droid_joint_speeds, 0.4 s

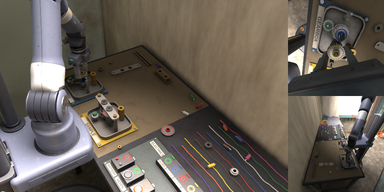R joints -54 35 101 0 44 108, 293 323 109, 0 0 -100, 82 58 0, 47. Torso joints 585. Base. Camera -48 -752 939, 40 63 -67, 85 -53 1

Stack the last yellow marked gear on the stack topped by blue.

[0.00, 0.16, 0.02, 0.00, -0.18, 0.00, 0.66, 0.000, 0.000, 0.000, 0.000]
